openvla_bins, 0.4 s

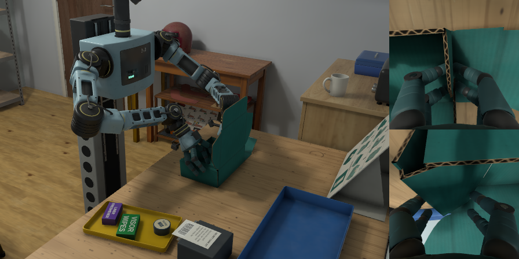R 41 124 1466, 58 81 6, 50 -42 76, 68, tips 18 -50 131, 19 34 131, -19 33 131, -19 -50 131. L 131 97 1671, -2 91 41, 56 -33 76, 0, tips 18 3 129, 19 -11 125, -19 -6 124, -19 8 124. Base. Camera 798, 3 -91 -42

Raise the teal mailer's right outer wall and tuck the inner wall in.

125 142 131 118 129 125 152 128 128 128 128 129 128 128 124 128 128 128 128 128 128 128 128 128 128 0 128 128 128 128 128 128 128 128 128 128 128 128 128 128 128
